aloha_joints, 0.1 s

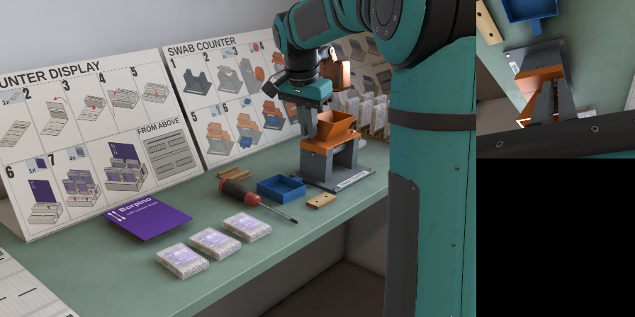R joints 30 6 101 -12 65 56, 626 -380 113, 3 -24 -97, 99 13 0, 8. Camera -125 416 500, 72 -58 -39, -62 -78 0
[0.530, 0.103, 1.758, -0.211, 1.137, 0.983, 0.07]

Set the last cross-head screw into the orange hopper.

[0.530, 0.105, 1.765, -0.211, 1.128, 0.985, 0.00]
